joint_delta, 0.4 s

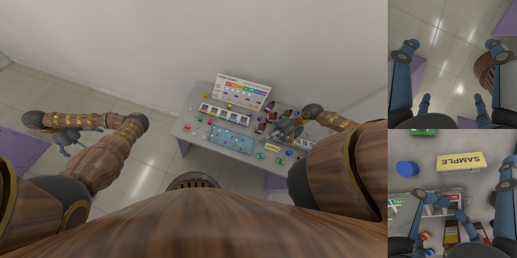R joints 100 81 -121 110 69 -65 4, 406 -606 28, -1 0 -100, 97 24 -1, 23, tips 0 -21 162, 138 0 164, 0 22 163, -145 0 159. L joints -7 48 87 105 -49 -102 42, 437 651 72, 0 0 -100, 69 -73 0, 195, tips 0 110 179, 110 0 179, 0 -110 179, -110 0 179. Torso joints 416. Camera 97 -7 840, 44 -3 -90, -8 -100 0

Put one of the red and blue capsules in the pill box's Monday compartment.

R501503502506501497504502t500499501i508500493m500501500r499500499
